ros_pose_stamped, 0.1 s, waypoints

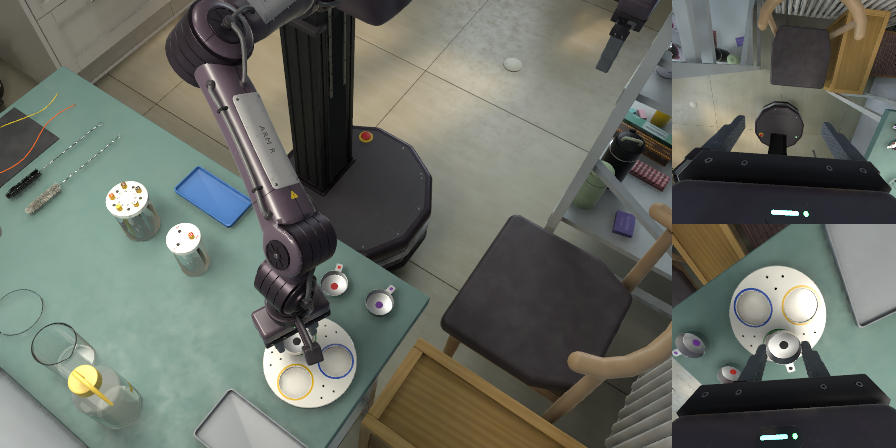R 343 -667 910, 0 -1 -100, -41 -91 0, 49. L 530 -7 1147, 0 0 -100, 0 -100 0, 110. Camera 603 -897 1853, -30 40 -86, 81 59 -1
right_pose: {position: {x: 0.3427, y: -0.6669, z: 0.9097}, orientation: {x: 0.978, y: -0.209, z: 0.001, w: 0.002}}
right_gripper: {position: 0.0489}
left_pose: {position: {x: 0.5305, y: -0.0066, z: 1.1469}, orientation: {x: -1.000, y: 0.001, z: 0.001, w: 0.001}}
left_gripper: {position: 0.1100}

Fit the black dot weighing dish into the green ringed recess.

right_pose: {position: {x: 0.3342, y: -0.6524, z: 0.8939}, orientation: {x: 0.978, y: -0.209, z: -0.002, w: -0.002}}
right_gripper: {position: 0.0462}
left_pose: {position: {x: 0.5316, y: -0.0066, z: 1.1462}, orientation: {x: -1.000, y: 0.000, z: 0.000, w: 0.000}}
